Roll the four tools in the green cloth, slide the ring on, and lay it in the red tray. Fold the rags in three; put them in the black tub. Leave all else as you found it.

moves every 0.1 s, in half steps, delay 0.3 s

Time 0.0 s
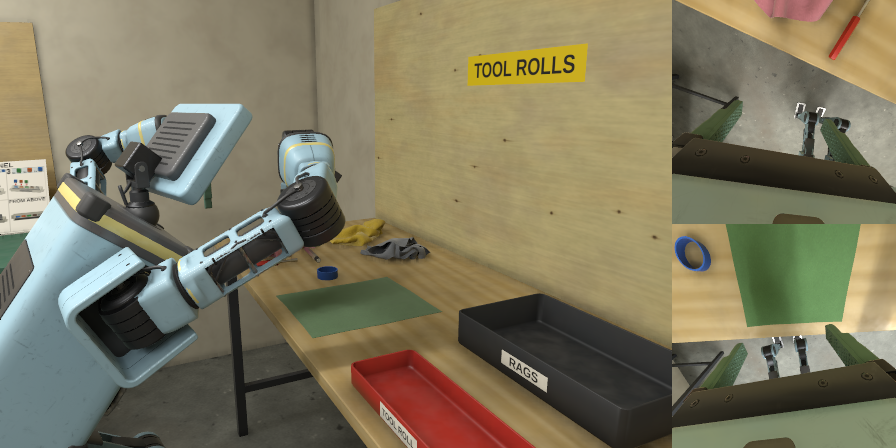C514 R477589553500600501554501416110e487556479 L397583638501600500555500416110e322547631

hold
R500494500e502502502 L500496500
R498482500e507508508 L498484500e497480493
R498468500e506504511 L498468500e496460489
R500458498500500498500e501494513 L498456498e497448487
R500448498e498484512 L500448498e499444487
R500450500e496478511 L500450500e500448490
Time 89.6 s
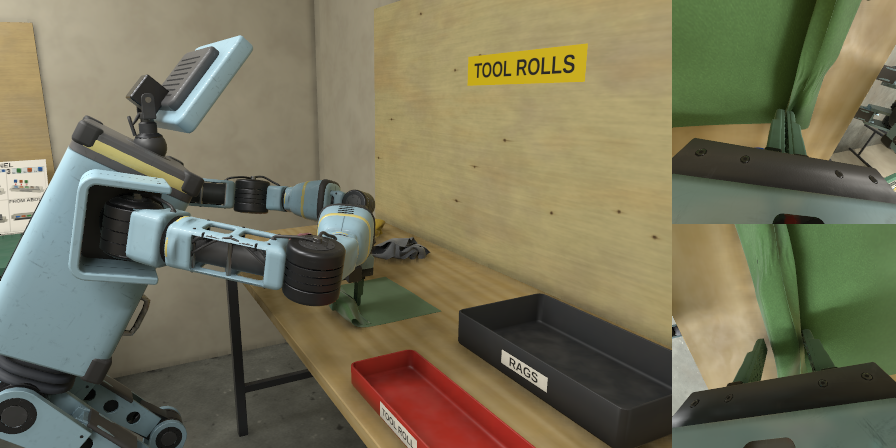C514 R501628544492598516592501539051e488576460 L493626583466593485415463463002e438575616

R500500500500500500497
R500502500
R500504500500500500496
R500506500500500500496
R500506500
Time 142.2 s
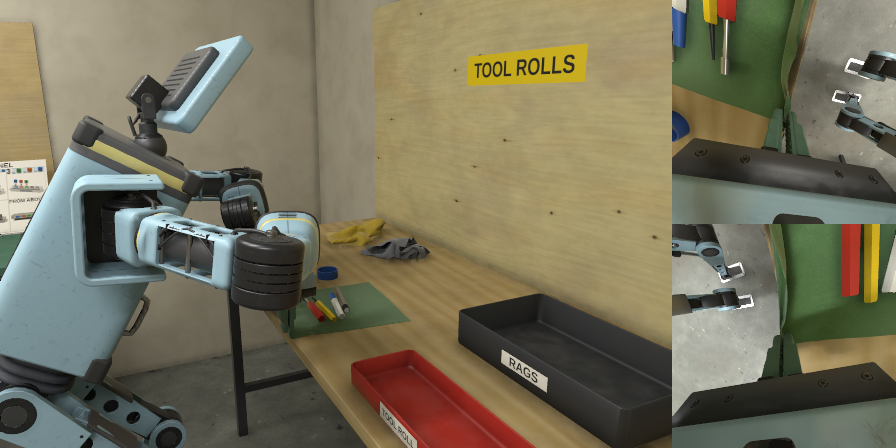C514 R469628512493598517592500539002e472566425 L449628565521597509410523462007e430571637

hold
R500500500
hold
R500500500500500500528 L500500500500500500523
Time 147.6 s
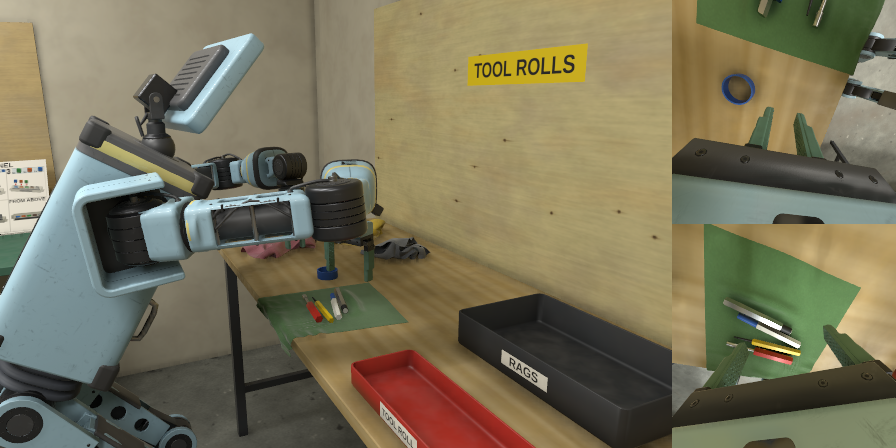C514 R506610545500600500575500434105e502554466 L471607597504600492408500461030e416564653

B506484499
B503492500
hold
hold
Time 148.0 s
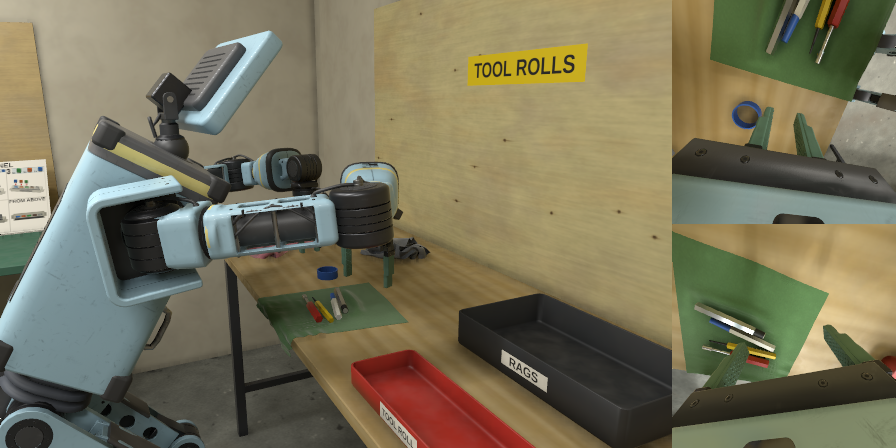C514 R515610536500600500575500434105e510554458 L480607588503600492408500461030e424564645

hold
hold
hold
hold
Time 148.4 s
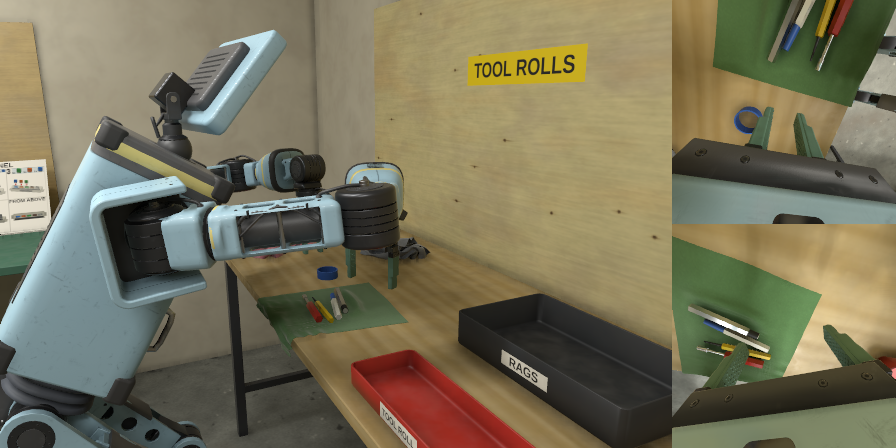C514 R516610535500600500575500434105e510554458 L481607588504600492408500461030e424564645

hold
R501504506500508500500 L501500504
R501510515500518500500 L503500507
R501516525500524500500 L505500513
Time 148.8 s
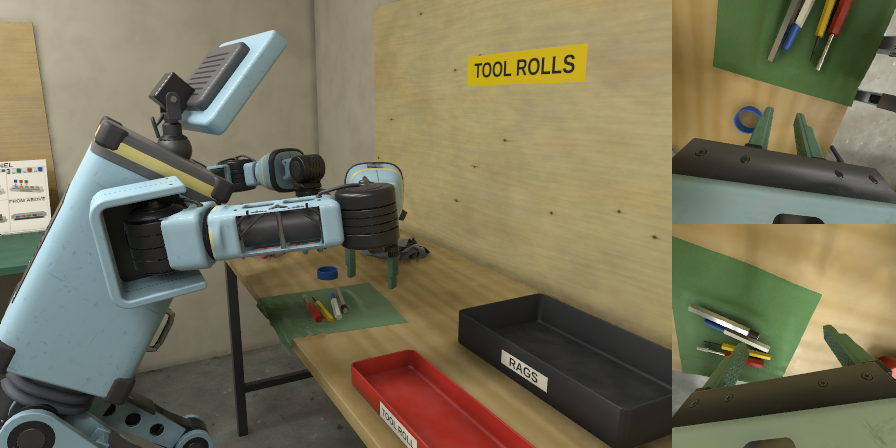C514 R516610535500600500574500433105e510554458 L481607588504600492408500461030e424564645

R501522533500526500497 L508500520
R502528539500526500500 L509498524
R501532543500528500500 L510498529
R501532543500526500500 L512498531
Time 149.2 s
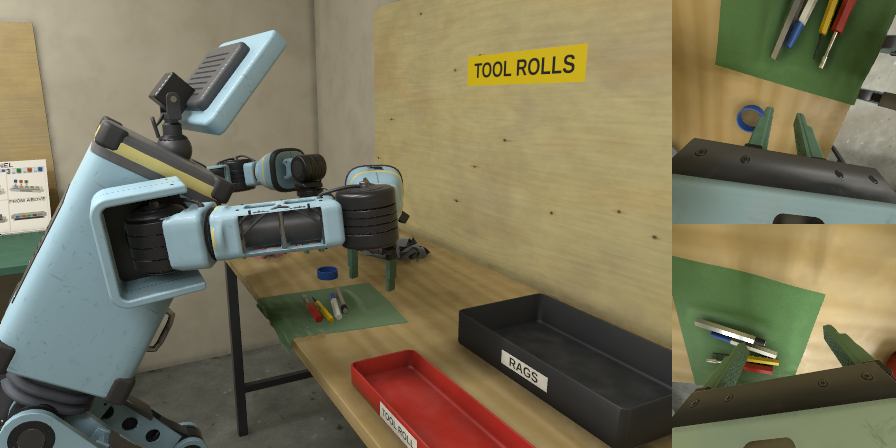C514 R516614541500600500561500421102e510555463 L482606591503600492408500461030e423564646

R501532543500524500500 L513500533
R502530537500520500500 L513500533
R502528531502518500500 L513500533
R499526522502514500500e496508522 L514498531
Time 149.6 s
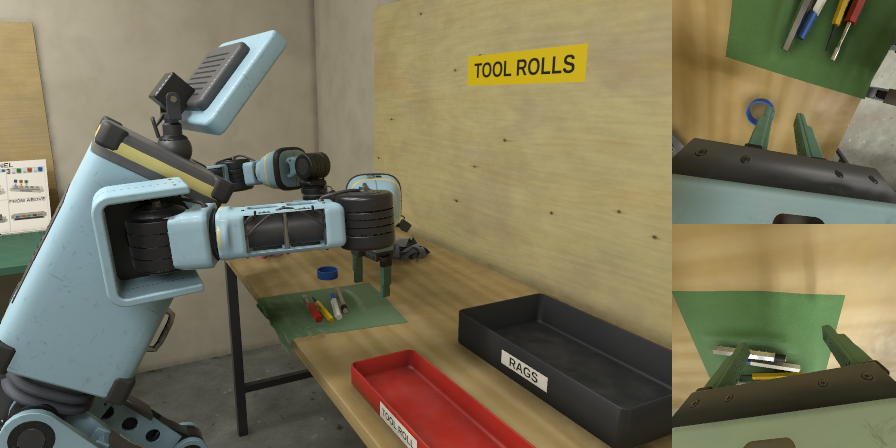C514 R517620549500600500547500412102e510559473 L485606597503600492408500461030e422564647

R498526518500510500500 L512498529
R501524516500510500500 L509498526
R499524514500510500500 L508500522
R500518510 L507500516500498500500
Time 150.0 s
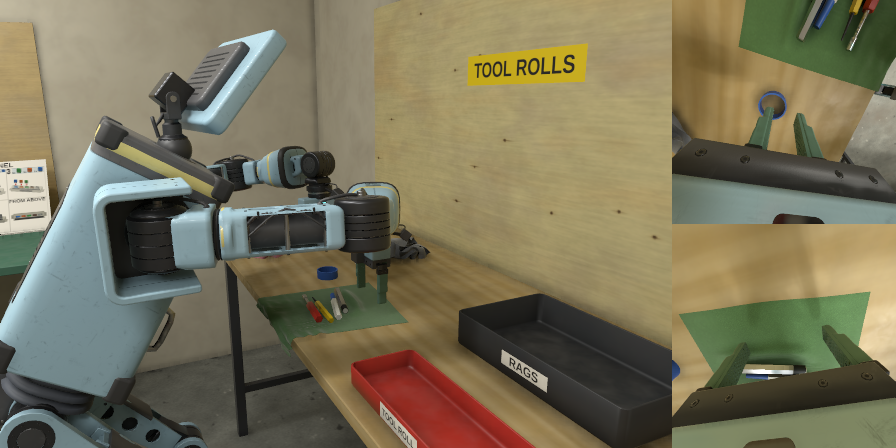C514 R517626555500600500537500407102e509562478 L488606604504600492408500461030e420564647

R501512506500504500500 L504500509
R499506504
R500502502
hold
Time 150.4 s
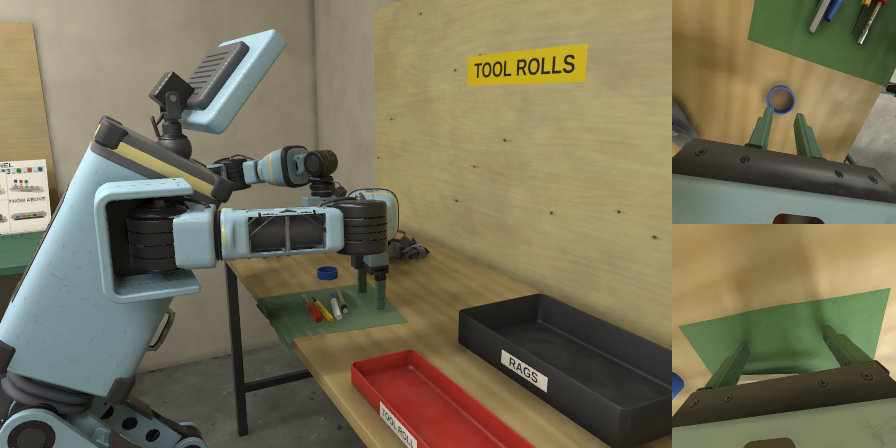C514 R517630557500600500532500405102e508564481 L489606607503600492408500460030e420564648

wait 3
R500502500
R500504500
R500504500
R500504500
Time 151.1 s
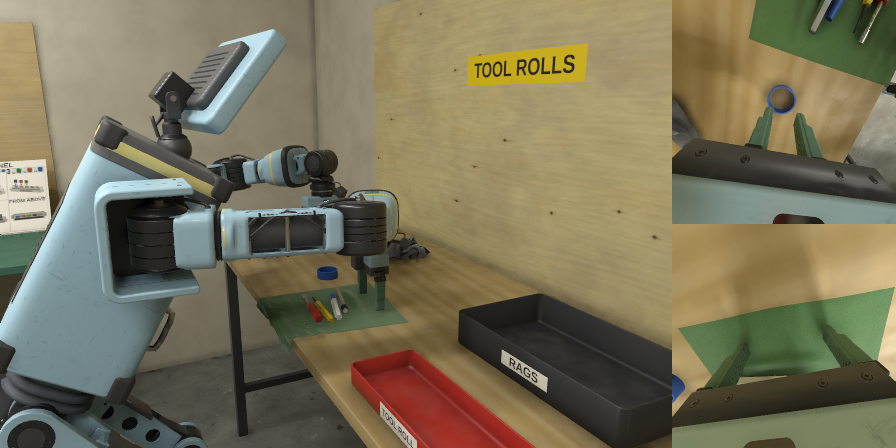C514 R517630557500600500531500405102e508564481 L489606608503600492408500460030e420564648

hold
R500502500
R500504500
hold
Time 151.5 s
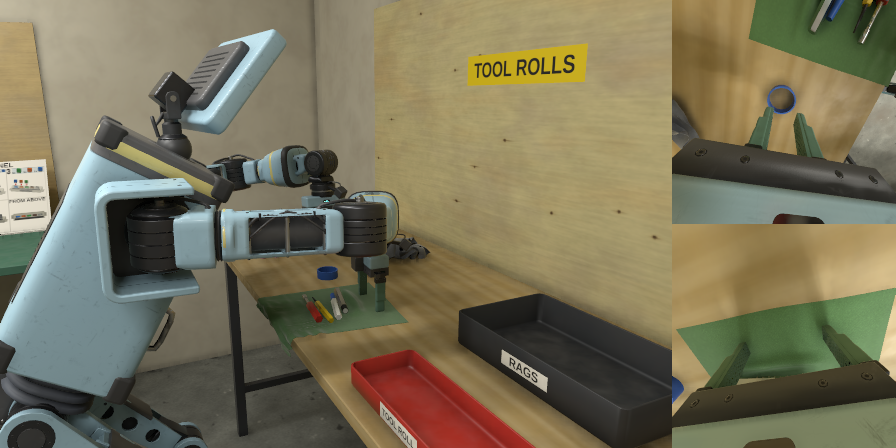C514 R517631557500600500531500405102e508565481 L489606607504600492408500460030e420564648

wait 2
R504504503502498500500
R509502504
R515504507502498500500
R518504510502496500500
R520504512
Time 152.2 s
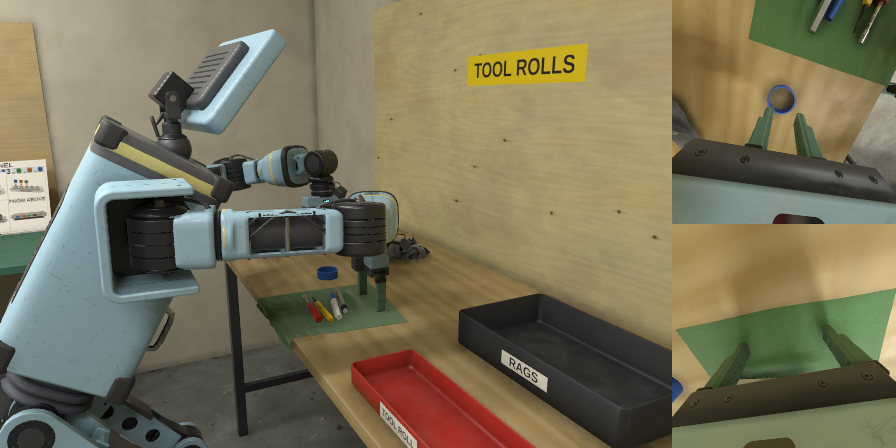C514 R518631558500600500532500405102e508565482 L489606607504600492408500460030e420564648

R524504513500496500500
R526504514500496500500 L502500500
R526502514502496500500
R526504514502494500500
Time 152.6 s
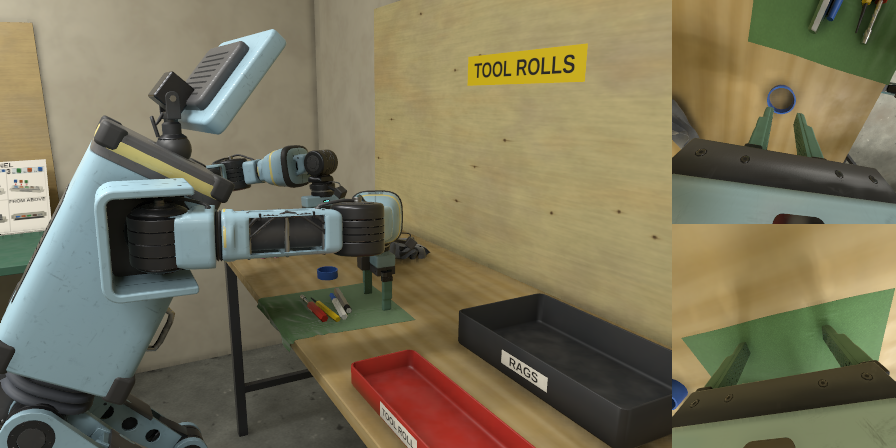C514 R522631560500600499534499406102e507566485 L489606607504600492408500460030e420564648

R524504513
R520504512502496498500
R516502510502496498500
R513502507
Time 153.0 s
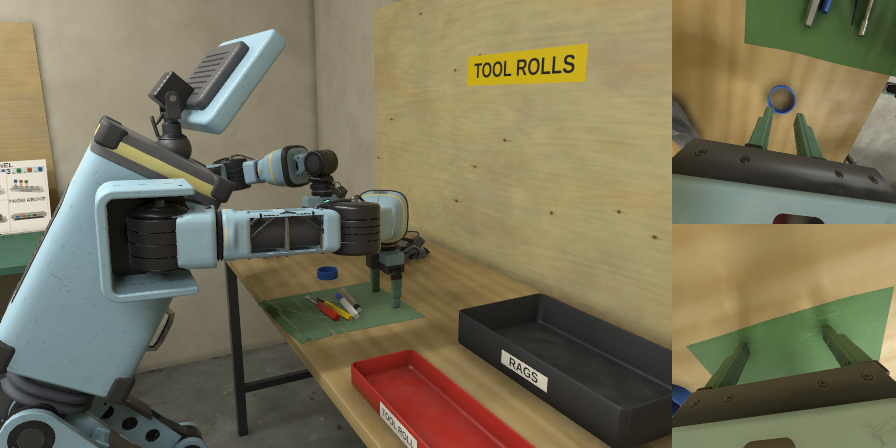C514 R527631563500600499537500407102e505566490 L489606607504600492408500460030e420564648

R507504504502498500500
hold
hold
R502496500502498500495
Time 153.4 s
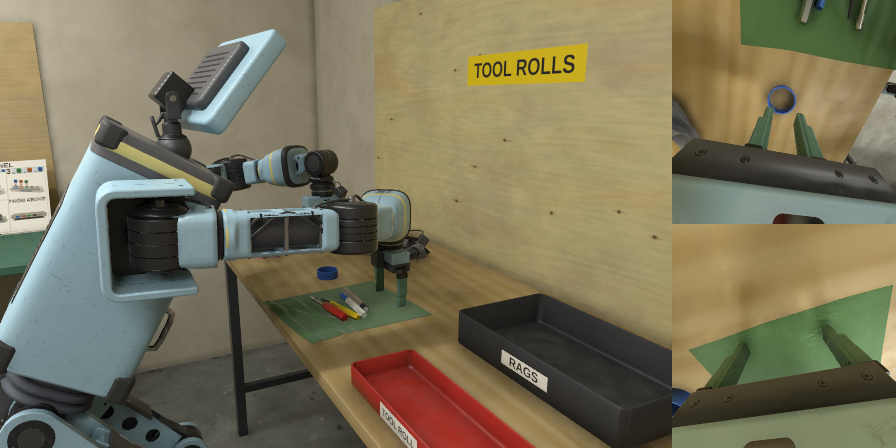C514 R529631564500600500539500408102e504567492 L489606607504600492408500460030e420564648

R502488500502498500492
R502474498502498500500 L503502496502500500500
R500466498500496500497 L501502494
R502462498500496500500 L504502493
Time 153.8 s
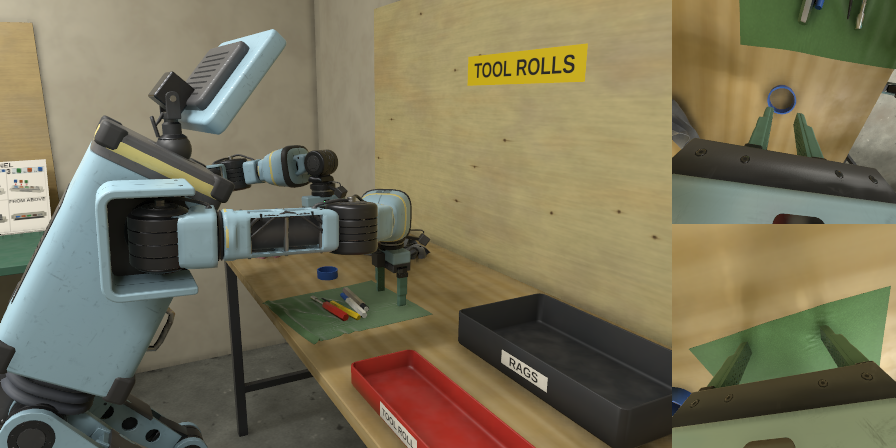C514 R529629564500600500540500408094e505566491 L489606608503600492408500460030e420564648

R500464498500496500495 L504502491
R502468492502494500500 L504502489
R501472486502490500495 L504502489
R501472474502486500500 L504504489502500500500
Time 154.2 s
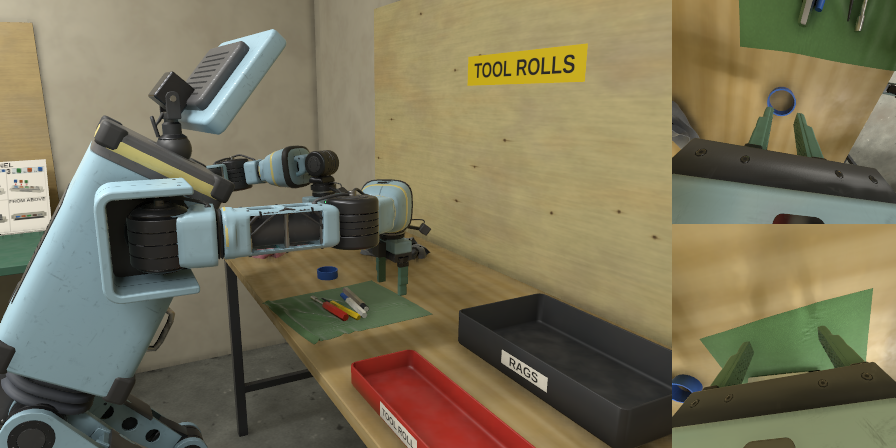C514 R530622564500600501542501409086e505563490 L490606606503600493408500460030e421564647

R499472463504480499494 L504504489
R500472451506476499500e518480434 L504504489
R500472441508472502495 L507504485502500502500
R500472433508468502500 L508506483
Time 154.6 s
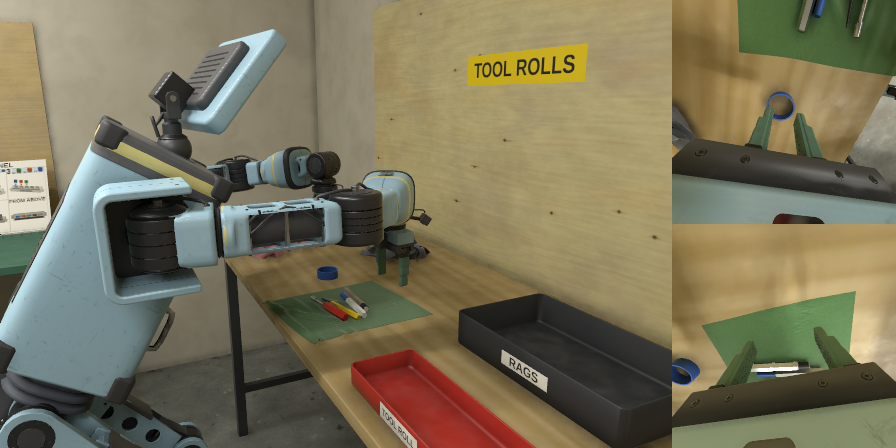C514 R530616558500600503552502414075e508560483 L491607604503600494408500460030e423564646

R499474428508466502494 L508508479
R497476426508464500500 L509512475500502500500
R495478425510462500495 L512512474502502500500
R495480427510462500500 L512514472e522498484
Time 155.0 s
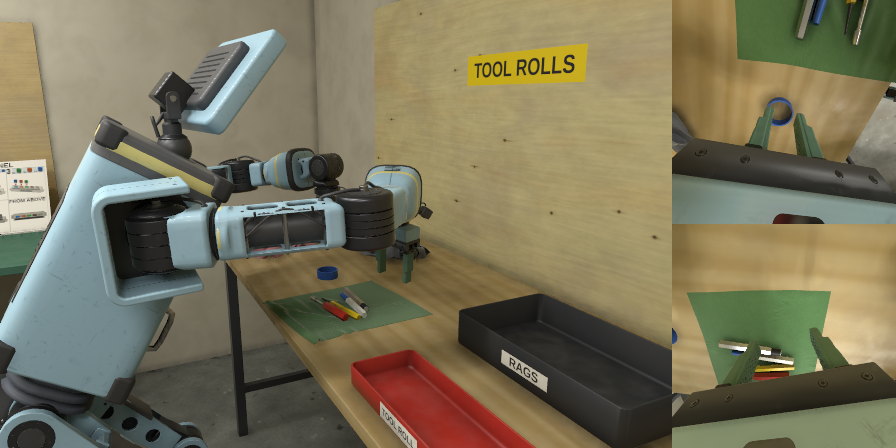C514 R529610544498600509570508429064e510558465 L492608600502600494408500460030e426565643

R493482427508464500495e490498418 L513514468502500500500
R491484435508464500500e487498426 L513514468
R492488441508466500496e485502434 L513514466502502500500
R492496449508468500500 L513518466
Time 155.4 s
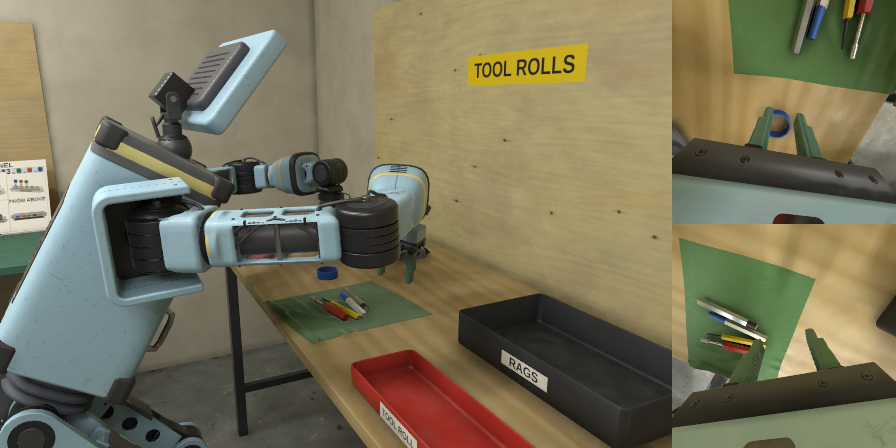C514 R528606528495599515587512452054e509558446 L495611594501600496408500461030e431565640

R491498457508470500500 L513518466502502500500
R487500463509472498500 L515516468
R485504462509472496500 L513516468502502500500
R485508464511470494500 L512516470
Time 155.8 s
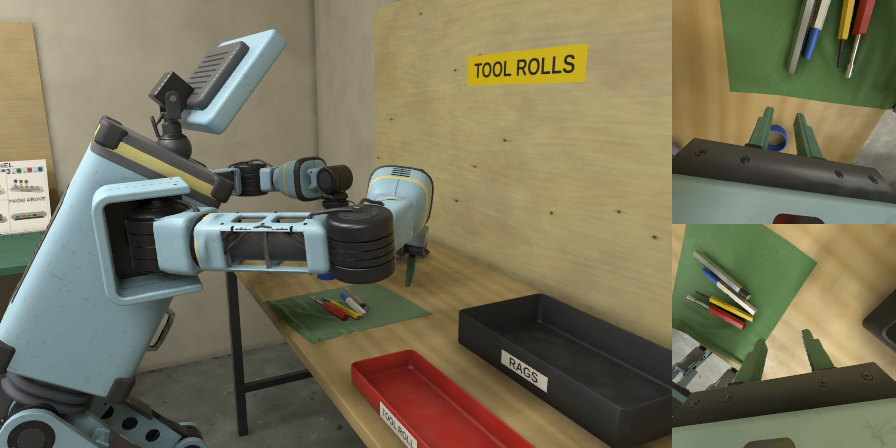C514 R526604517491597520596514476050e506559433 L498614586501600497407500462030e436567635

R485510464513468495497 L512514470502502500500
R485510466513466495500 L510512473
R485510466513466495500 L509512477502500500500
R484512468514468493500 L508512481502500500500
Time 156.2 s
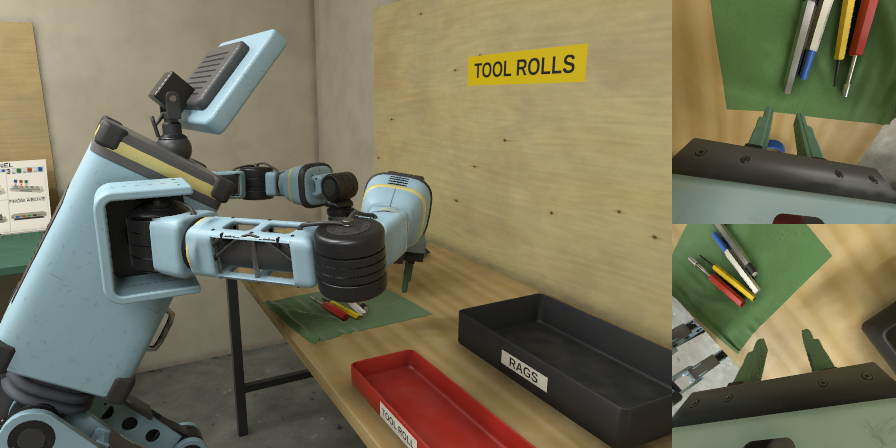C514 R523606509489596526599511499047e502562423 L500618580501600498407500463030e441568630

R486512470516468493500 L506510483502502500500
R485510472516468493500 L504506489
R486510477514470493497 L503502495
R490510481513474495497
